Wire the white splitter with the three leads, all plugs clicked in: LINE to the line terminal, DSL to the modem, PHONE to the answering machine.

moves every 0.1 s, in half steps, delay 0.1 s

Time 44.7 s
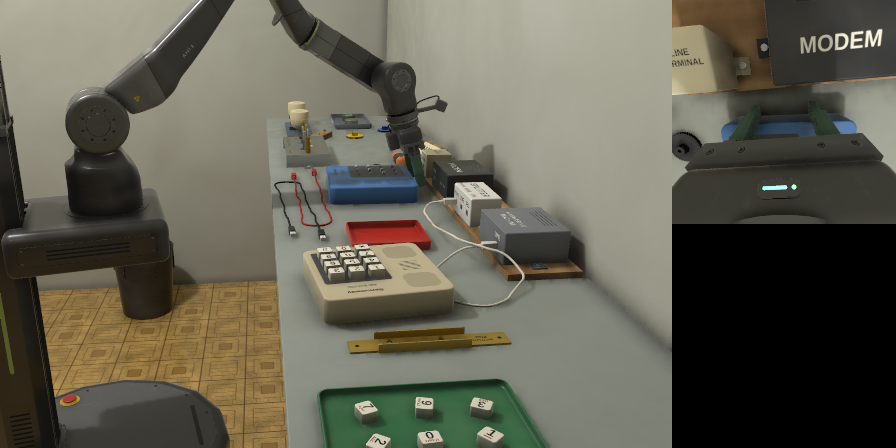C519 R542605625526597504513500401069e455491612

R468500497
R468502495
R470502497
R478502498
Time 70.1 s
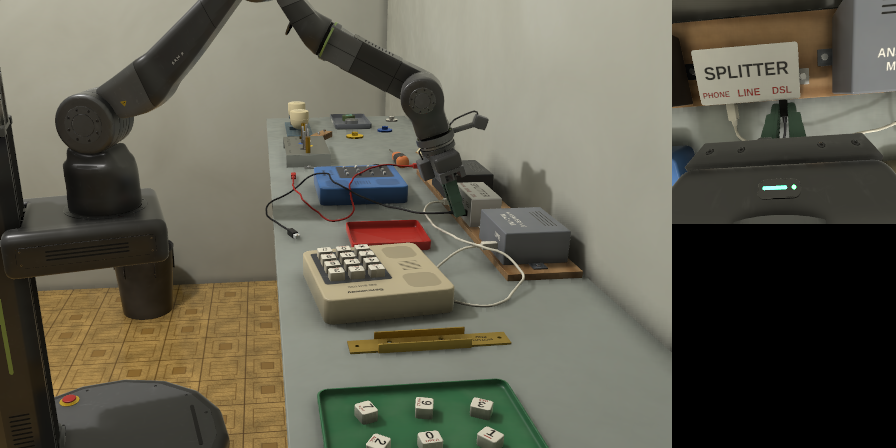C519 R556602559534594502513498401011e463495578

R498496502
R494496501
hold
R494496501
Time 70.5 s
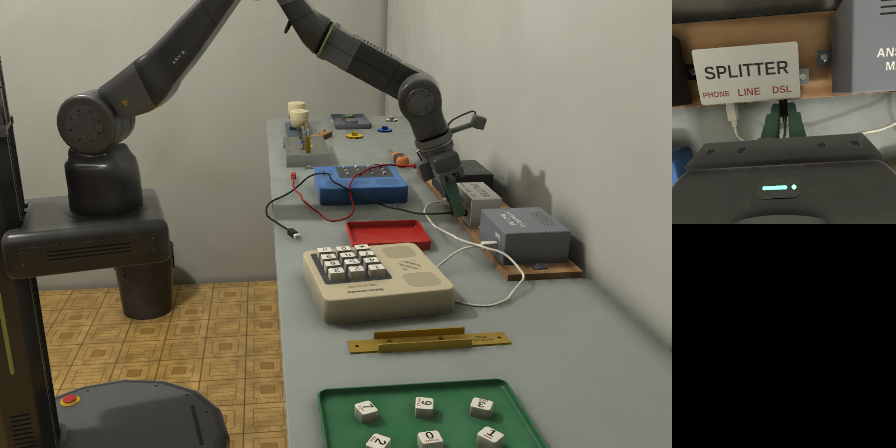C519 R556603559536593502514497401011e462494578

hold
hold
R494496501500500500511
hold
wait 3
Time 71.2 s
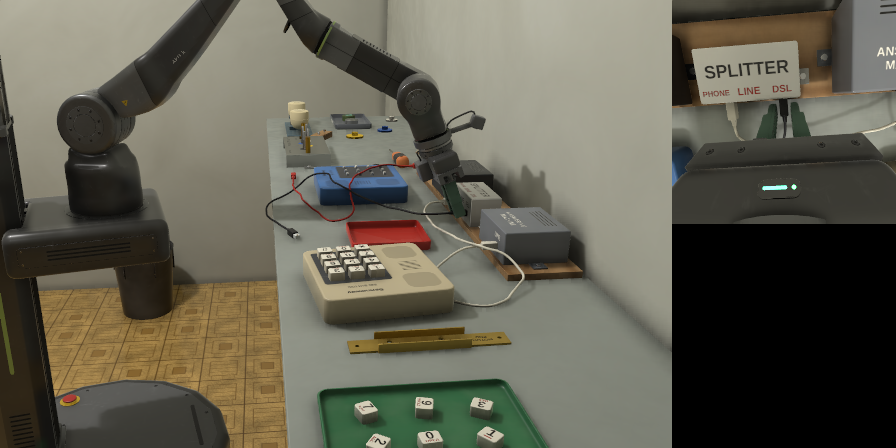C519 R556602559536593502514497401022e462493578

hold
R496494502
R492482501500498500500
R488464501500494500500
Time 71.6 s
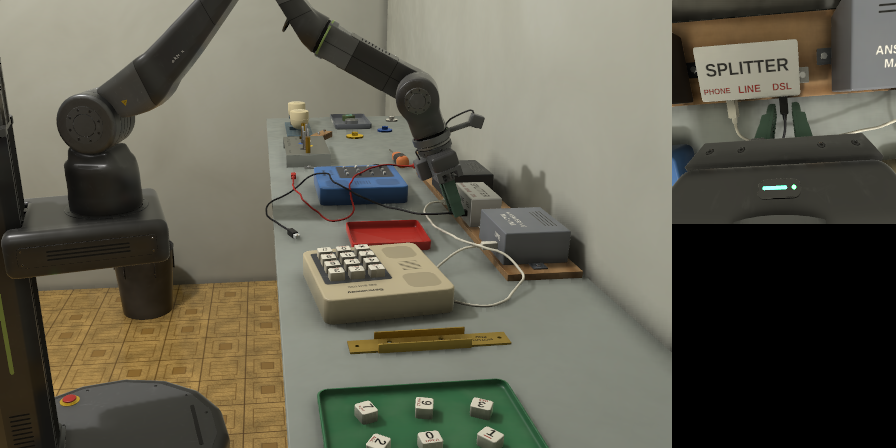C519 R555601559536593502514497401022e461492578

R480446500500490500500
R469432507500484500500
R456426519498480498500
R446438538498474498500
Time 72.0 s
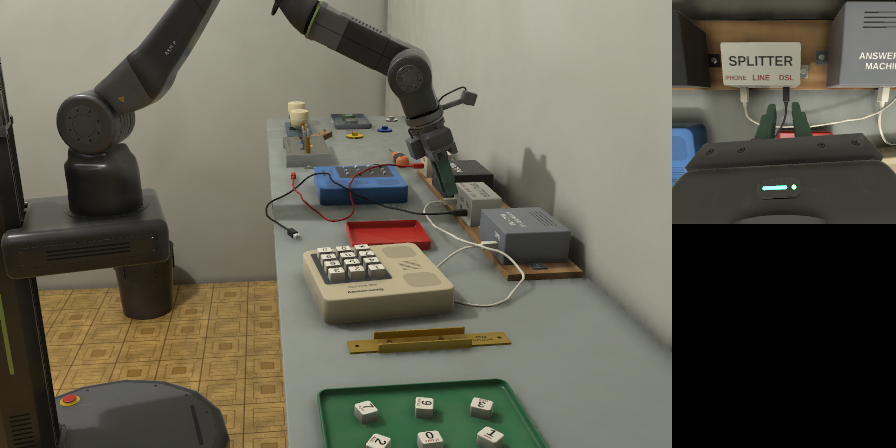C519 R549588560536593506525497403022e452483578

R435460561500468500500
R429480575500464500500
R427490581498464500500
R425494582498466500500
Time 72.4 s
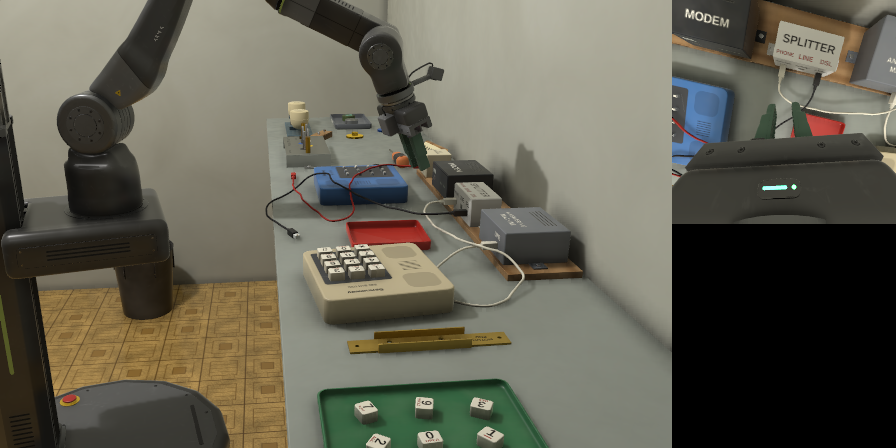C519 R535582575534593514548495412022e441474583

R424494584500466500500
R427494582500464498500
R427496582500464500500
R425496582500464500500
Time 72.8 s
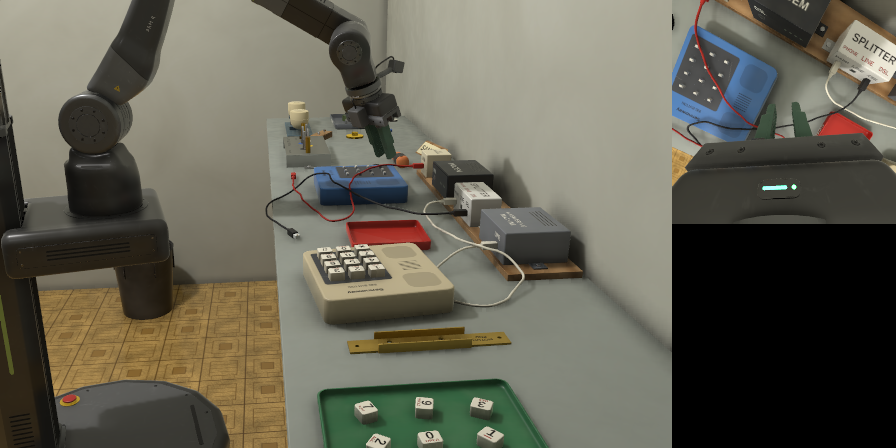C519 R519582593530593522569494428022e430467589

R425496582500464500500
R425494582500464498500
R427494582500466500500
R425496582498466500500
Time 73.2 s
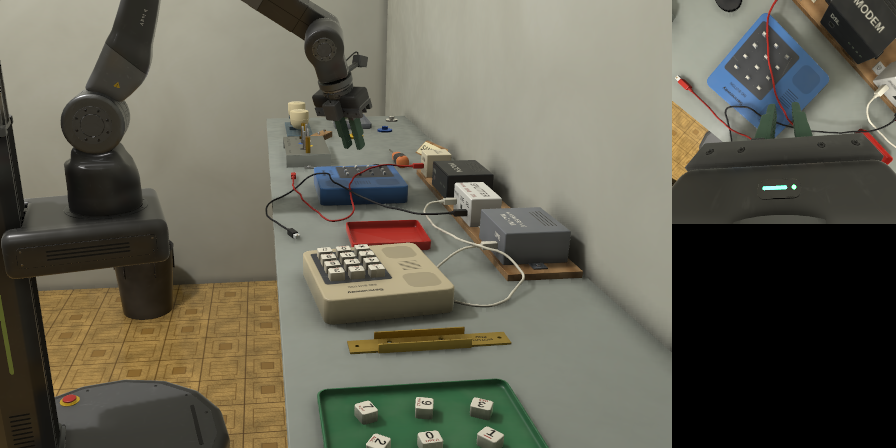C519 R503581611524593528585493449022e420463593

R425496580498464500500
R425494580500464500500
R425496580500464500500
R425498580500464498500
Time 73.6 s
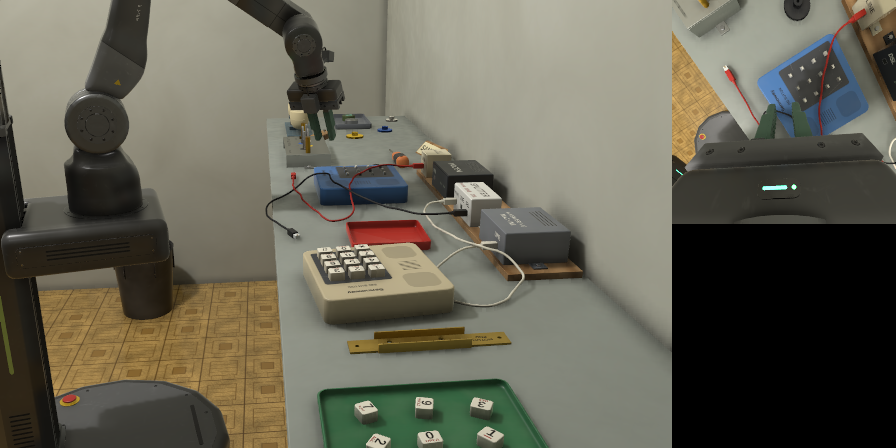C519 R489580626518593532595492470022e414461596

R425502580500464500500
R431516577500466500500
R442538572500466500500
R455556559500470500500
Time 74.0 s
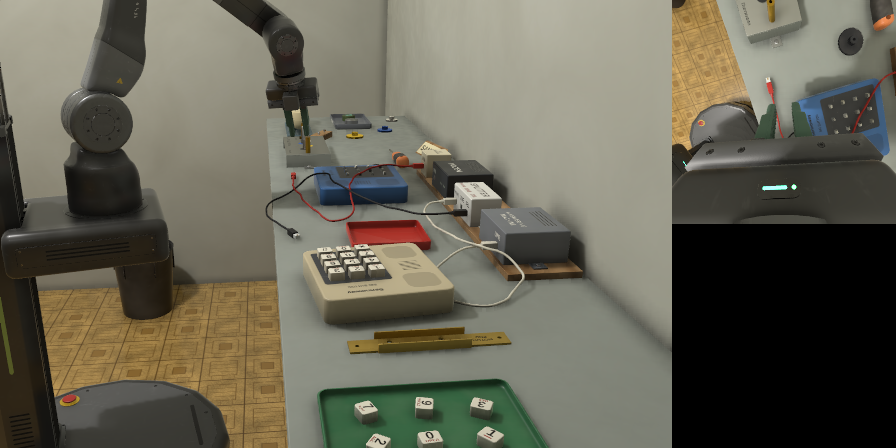C519 R473584645509593535600491499022e409460603

R471564541500476500500
R485556525502484500500
R493538513502492500500
R497520506500496500500
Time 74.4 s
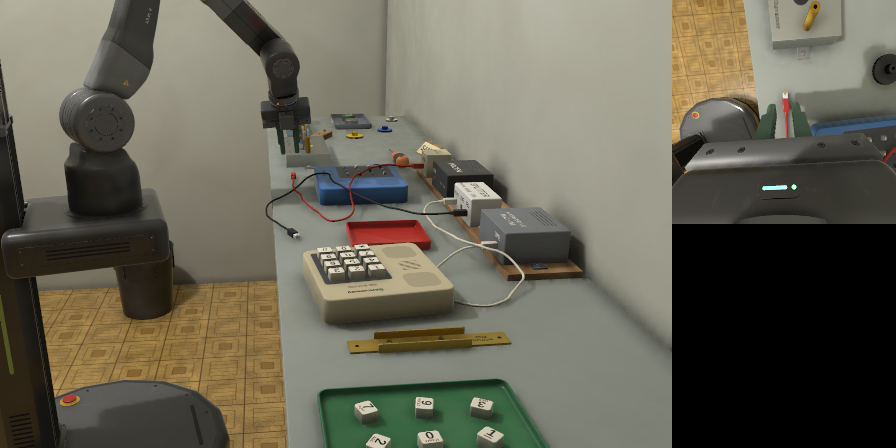C519 R469596651504593536599491512022e416465611

hold
hold
hold
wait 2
R500498496
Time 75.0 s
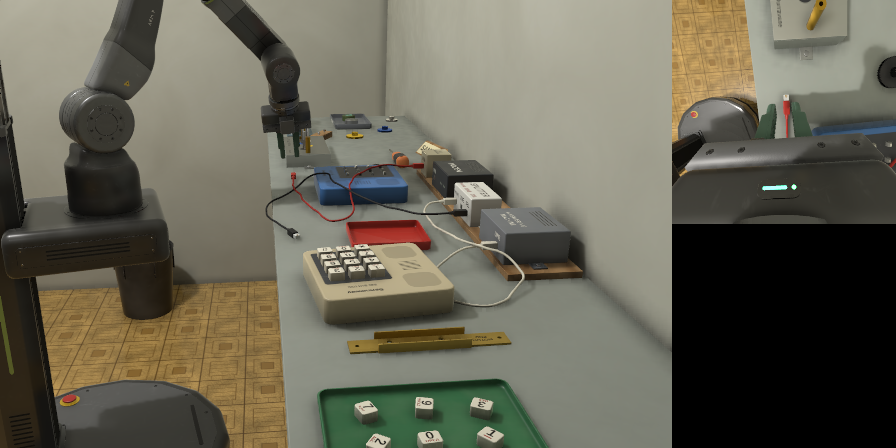C519 R469597652504593536599491512022e417465611

hold
hold
hold
R500506498500502500500
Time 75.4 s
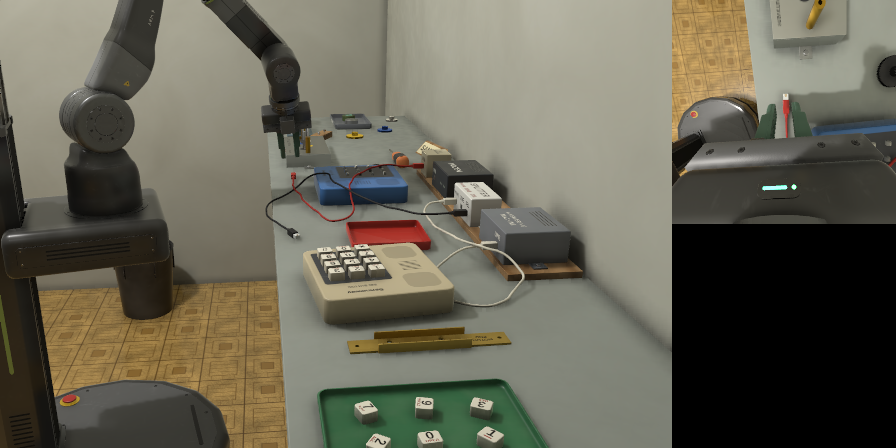C519 R469597651504593536599491512022e417465611

R500516496500504500500
R503530494502506500500
R505540492502506500500
R507542495500504498500
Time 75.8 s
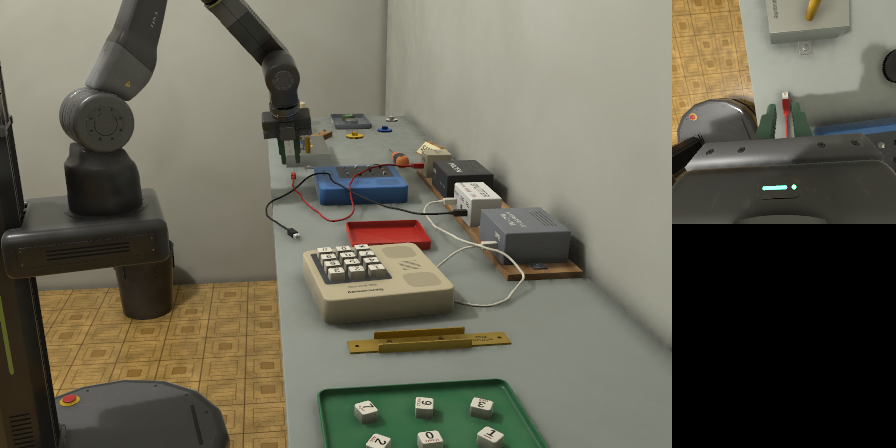C519 R470603650505593536599491509022e422468614

R504538498
R500528498500502500500
R500518498
R500508498
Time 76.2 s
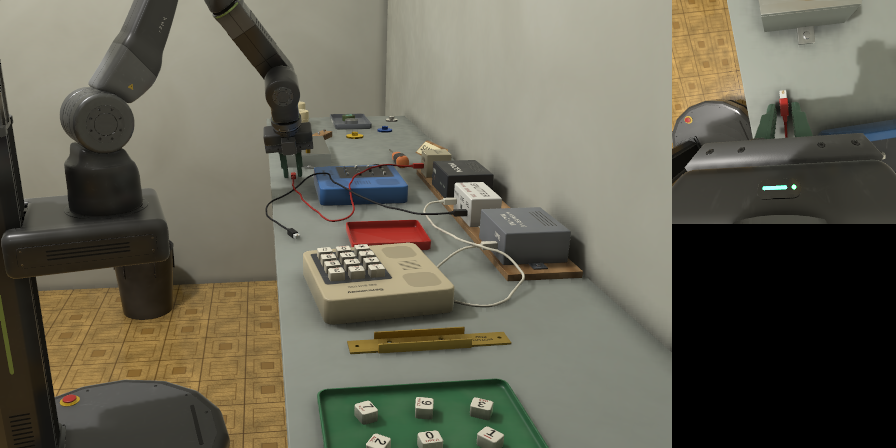C519 R470609650506593536599491507022e427471617

hold
hold
R498502500500500500478
hold
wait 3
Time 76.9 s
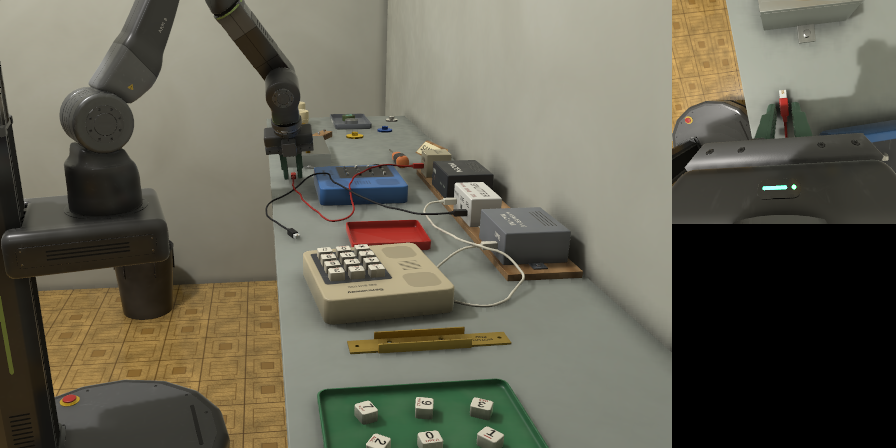C519 R470610650505593536599492507012e427471617

hold
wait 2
R500490500500502498500
R498476500500504498500
R494452499500510500500
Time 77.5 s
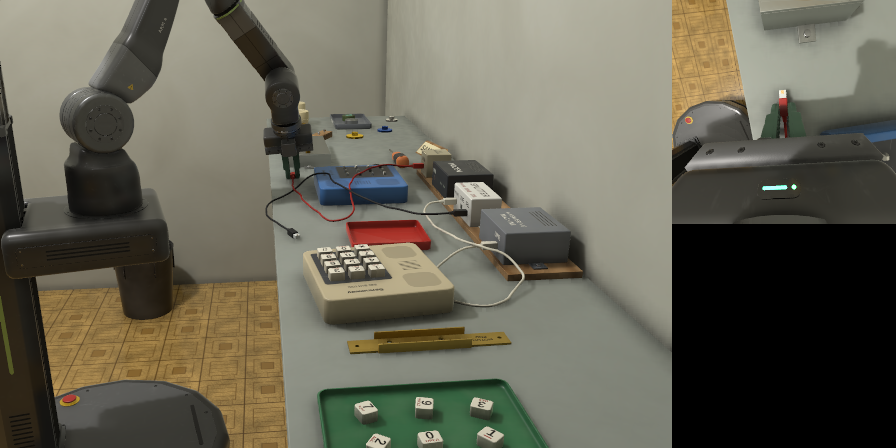C519 R470608650506593536599491506011e425470616

R492430497500514502500
R490410497502518502500
R492398497502522502500
R497392494502524502500
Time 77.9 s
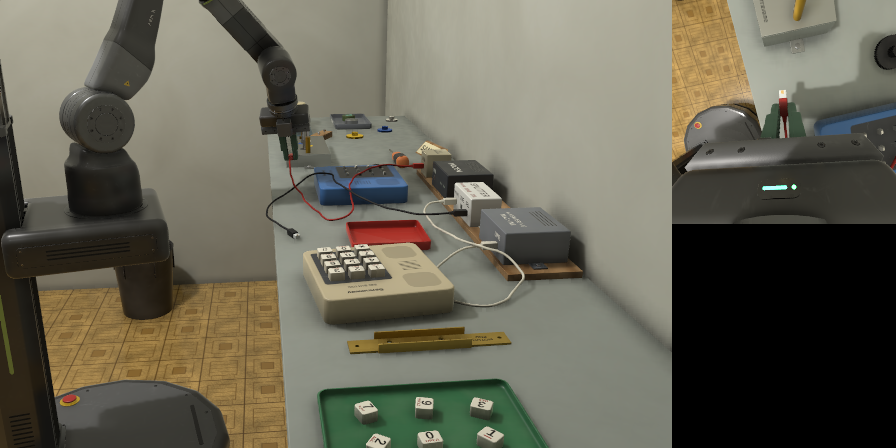C519 R469595650509593536600492497011e415464610

R506392487502526502500
R523400474502530502500
R540410462502534502500
R558428450502536502500
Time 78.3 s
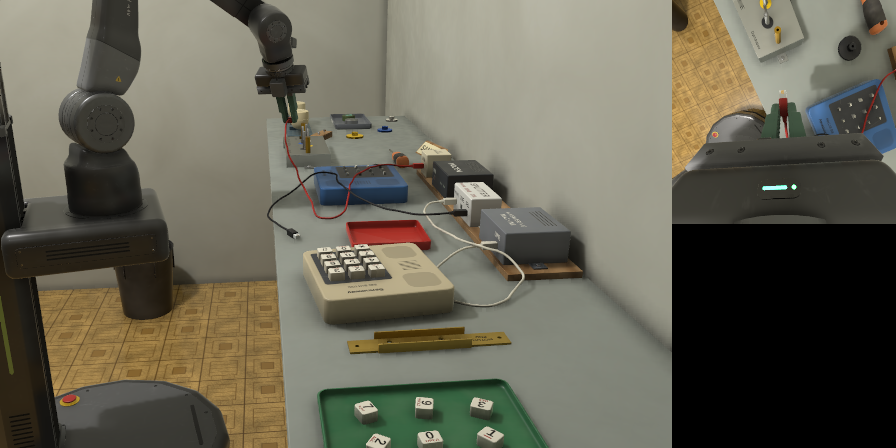C519 R472570646515593534596494474011e397457596

R571446441502536502500
R581468436502534502500
R586484433502532502500
R588492433500530500500
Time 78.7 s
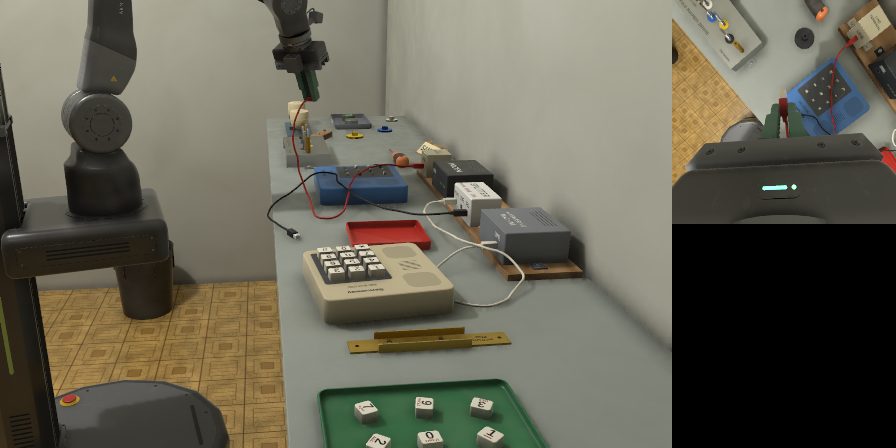C519 R488560633522592531586497450011e400457594

R588496433500530500500
R586498433502528500500
R586498431502528502500
R586496431500528502500
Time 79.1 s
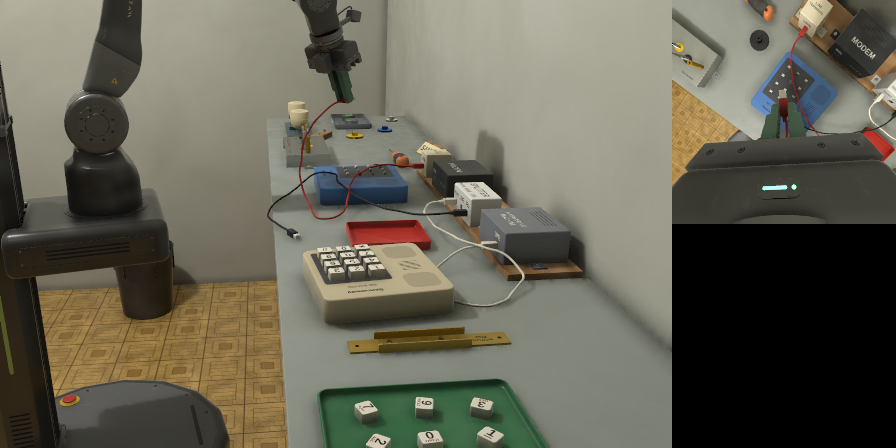C519 R505559621526592528575498434011e409459594

R586498433500530500500
R584500433502530500500
R584504431502530500500
R578520432502530502500
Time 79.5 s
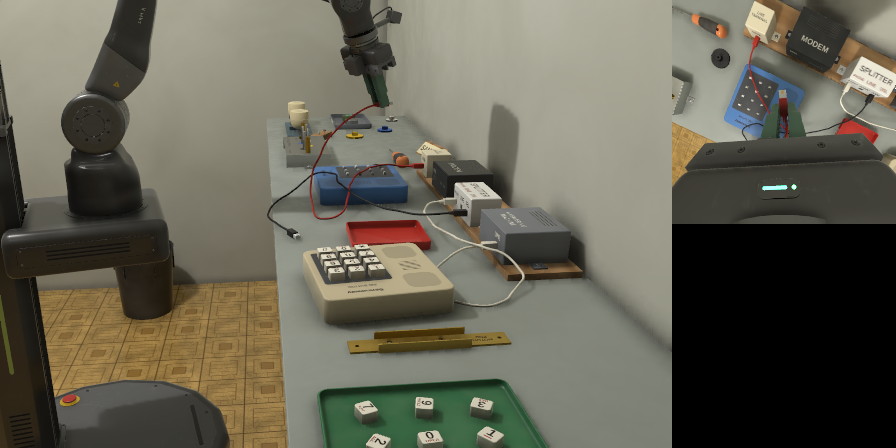C519 R526559604531593522557500418011e426465591

R570538433502532502500
R555560440500532500500
R542578446500532500500
R527590455500530500500
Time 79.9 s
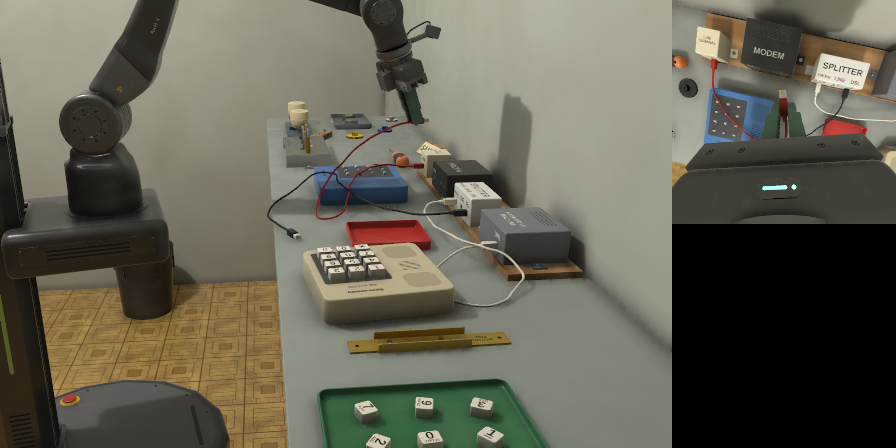C519 R540570590533593515536502407011e440473589

R518594460502526500500
R512586467502522502500
R511570471500520502500
R508548481500514500500
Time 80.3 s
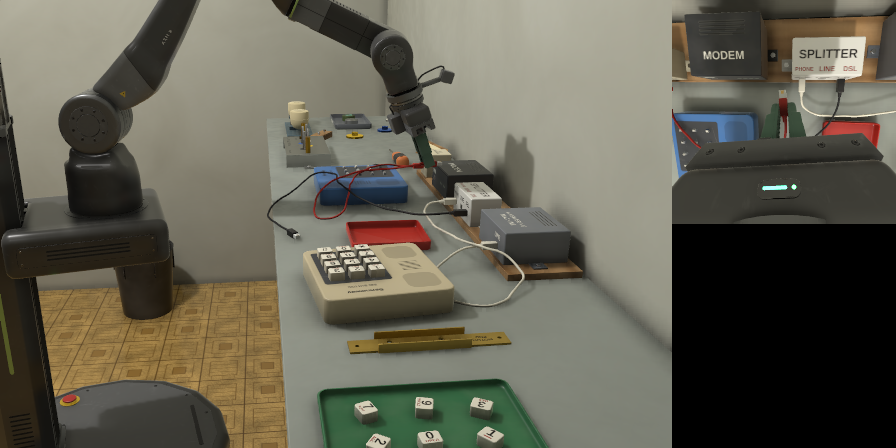C519 R545589582534593510518504402011e450481588

R503528488500508500500
R498512496
R498502500
hold
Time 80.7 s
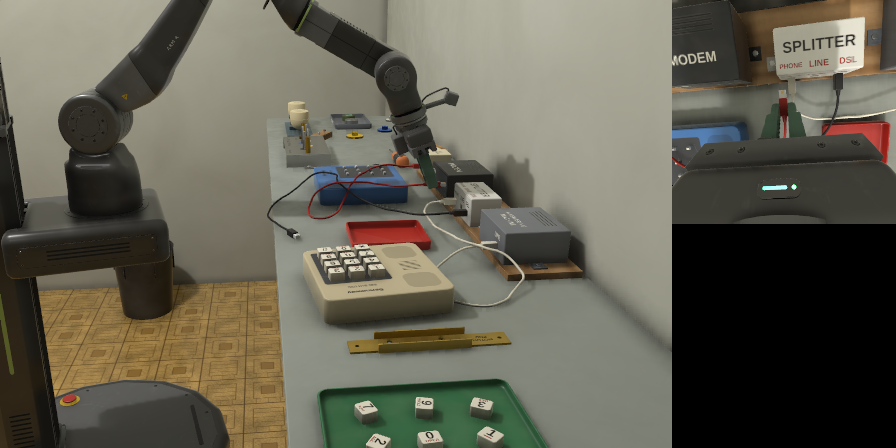C519 R546595580534594508513504401011e453483587

hold
hold
hold
R498498504
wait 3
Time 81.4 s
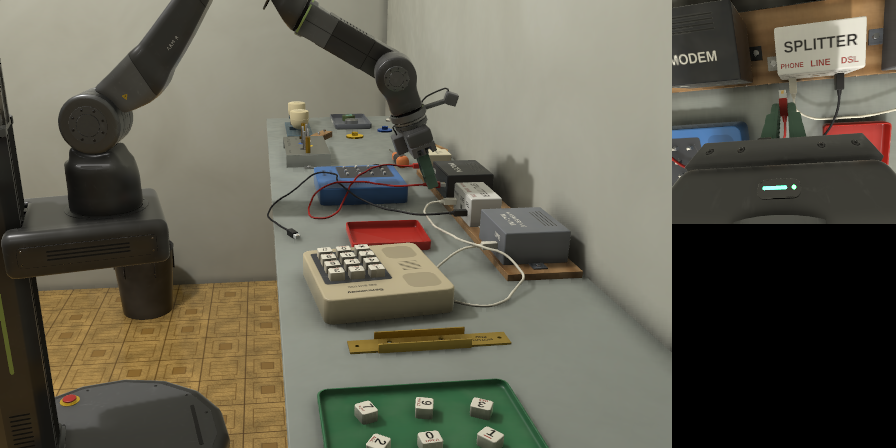C519 R546595580534594508513504401011e453483588

R499500492
R504502482
R510506467
R513510457500502498500
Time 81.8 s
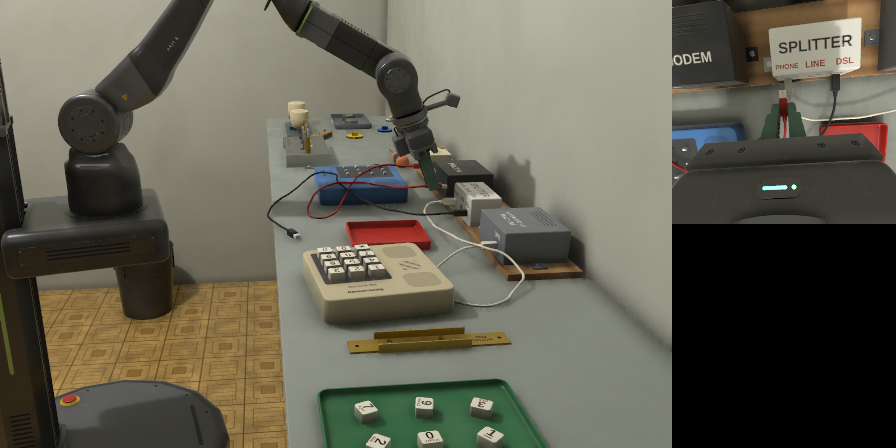C519 R547596576534594508513504401011e454485586

R513514453
R513518457
R509524473
R505524489
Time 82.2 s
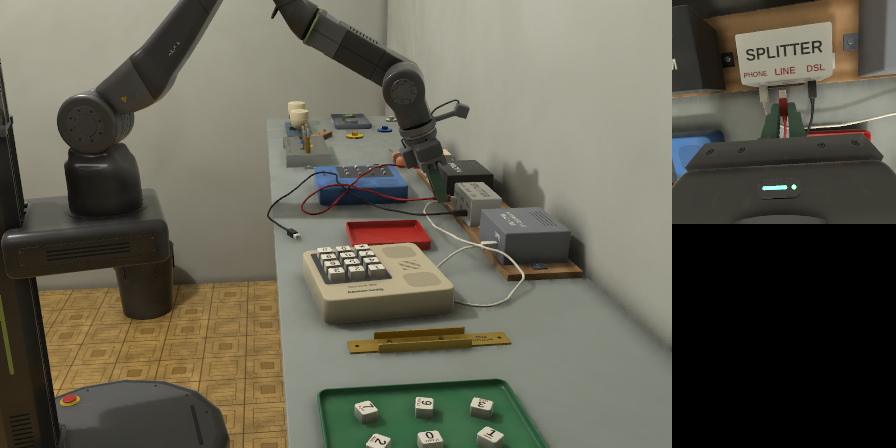C519 R550600568535593508512504401011e458488581

R506516499
R508506501
R508498503
R508498503
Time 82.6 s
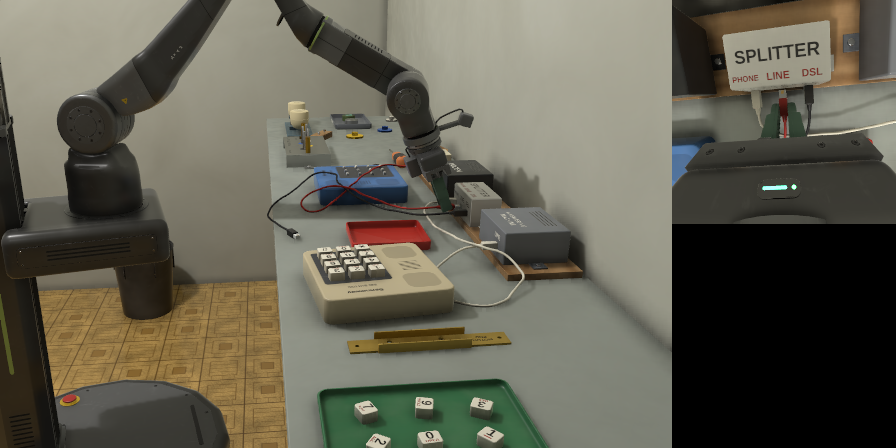C519 R552602567535593508512504401011e460491581

R508498503
R508498503
hold
hold
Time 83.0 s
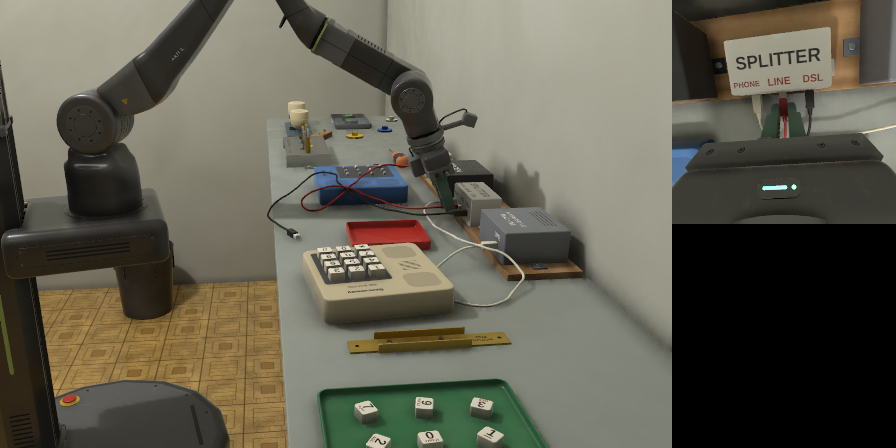C519 R553602568535594508512504401011e461492581

hold
R508498501
R512498501
R516498502
R518498504
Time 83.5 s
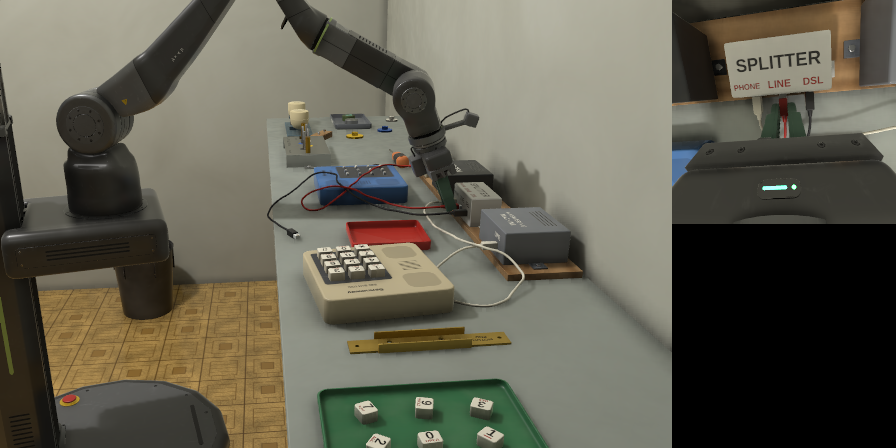C519 R554602568534594508512504401011e461492581

R522498504
R526498503
hold
hold
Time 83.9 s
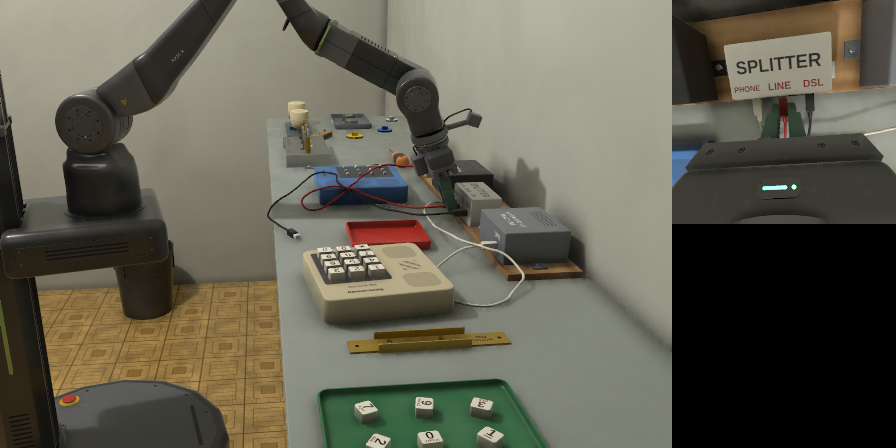C519 R554602568532594507512504401011e462493581

R526498503
R528498503
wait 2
R524498503
R518498502
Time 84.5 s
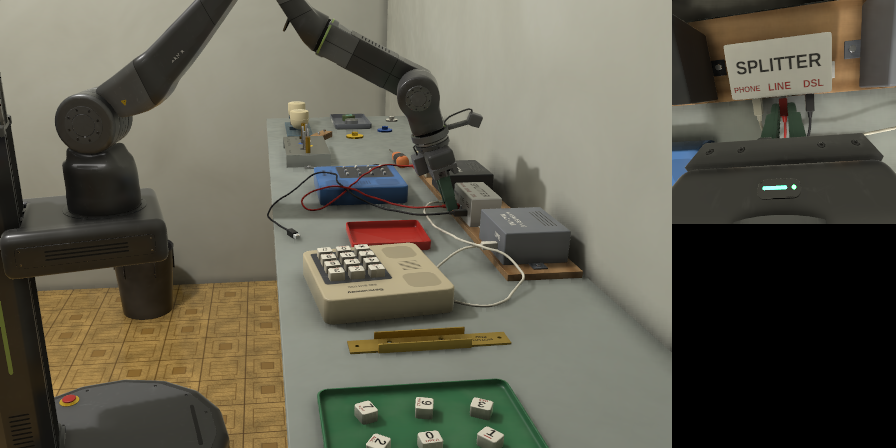C519 R554602568532595507512504401011e462494581

R512498501
R504498500
R498498500
R494498499
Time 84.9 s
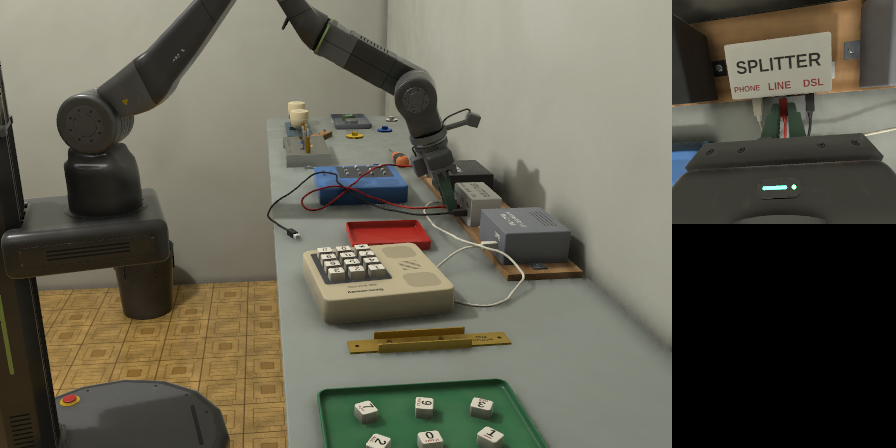C519 R554602568534594508512504401011e461492581

hold
hold
R498498502500500498500
R502498502501500494500
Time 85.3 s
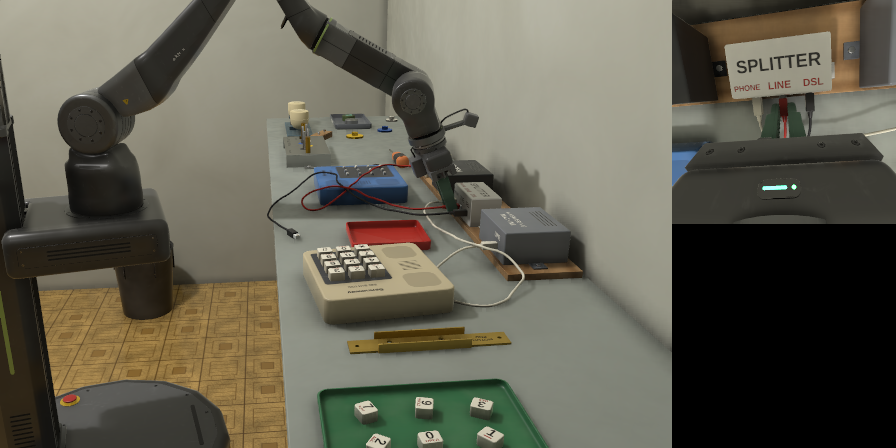C519 R554603568536593508512504401011e461492581

R508498501501500494500
R514498502501500494500
R520500502501500492500
R524500503
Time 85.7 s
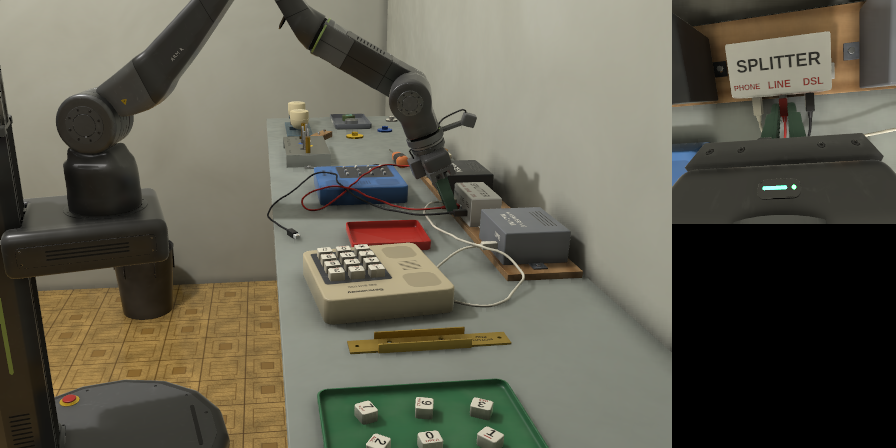C519 R554603568538592509513504401011e461492581

R524500503
R524500503499502492500
hold
hold
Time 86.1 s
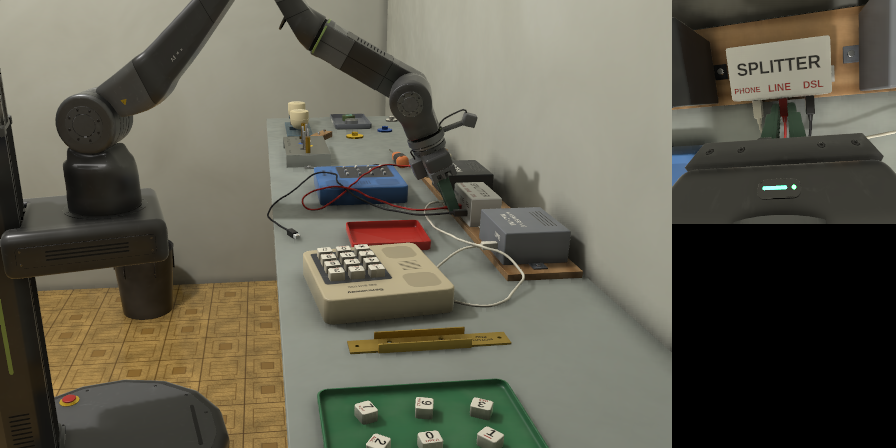C519 R555603568539592508512503401011e461492581

R518500502501500494500
R520500502
R522500502501500492500
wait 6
R522500502501500494500
R522498502500500498500
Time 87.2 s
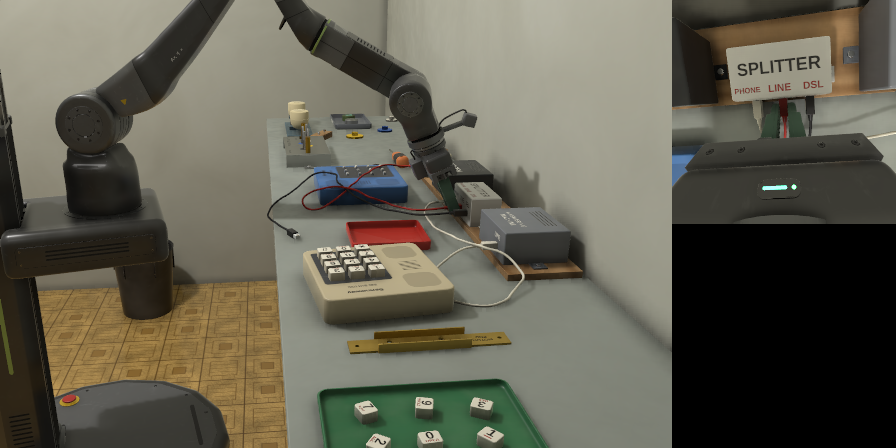C519 R555603568539592508513504401011e462493581

R520498502500502500500
R520498502498502500500
hold
hold
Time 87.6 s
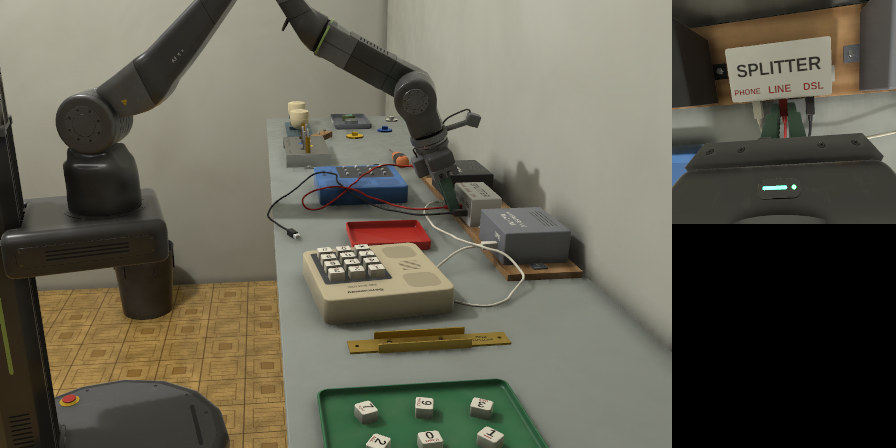C519 R555603568535593508513504401011e462493581

R520498502501500494500
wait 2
R514498502
R506498501500500496500
R500496500500500498500
R494496499500500500500
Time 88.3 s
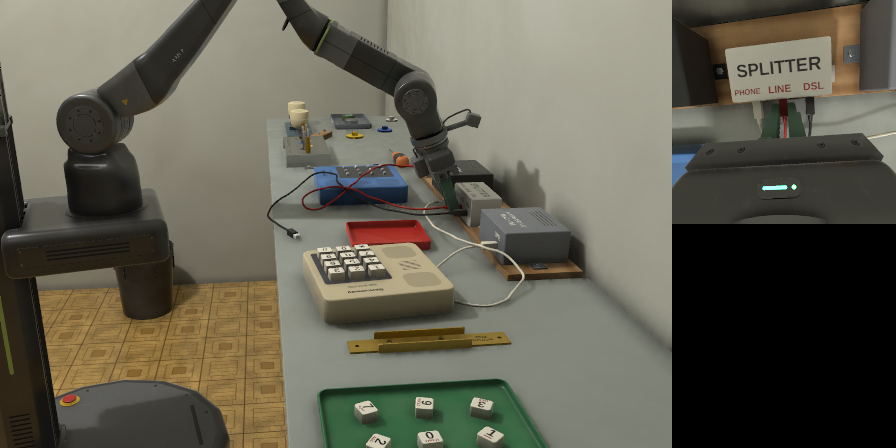C519 R555603568536593508513504401011e462493581

hold
hold
R494496499500500500511
hold
hold
